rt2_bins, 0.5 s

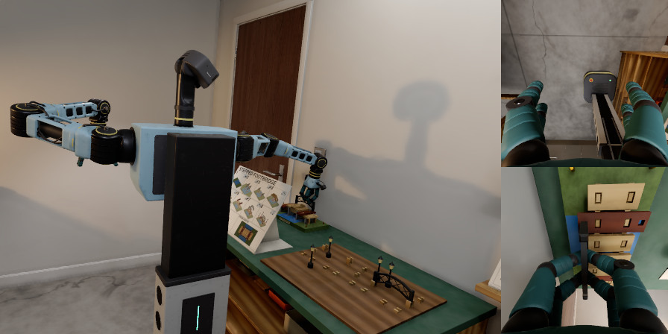R 248 -757 110, 20 0 -98, -3 100 0, 0, tips 17 -2 128, 19 3 128, -19 3 129, -19 -2 129. L 449 207 280, 0 0 -100, 0 -100 0, 112, tips 19 66 131, 19 -66 131, -19 -66 131, -19 66 131. Base. Camera -1032 399 567, 84 -52 -18, -51 -85 9

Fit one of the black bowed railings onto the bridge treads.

0 128 128 127 128 128 128 255 128 128 128 128 128 128 128 128 128 128 128 128 128 128 128 128 128 128 0 128 128 128 128 128 128 128 128 128 128 128 128 128 128 128
